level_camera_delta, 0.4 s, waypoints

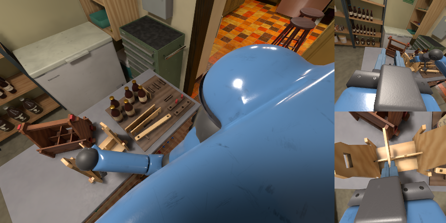R -372 694 187, -41 86 30, 57 -1 82, 5. L -452 433 -193, -53 13 84, 84 -5 54, 26. Base. Camera 878, 0 84 54, 100 0 0

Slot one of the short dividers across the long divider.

R497517493499499500496 L500500500 B500500500
